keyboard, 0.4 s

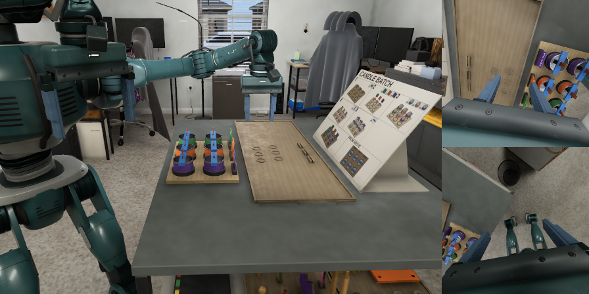R -203 155 481, 0 100 0, -69 0 -73, 110. L 114 262 866, 1 100 1, -100 1 -3, 60. Base. Camera 430, 0 38 92, 100 0 0

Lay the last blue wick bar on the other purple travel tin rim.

esc
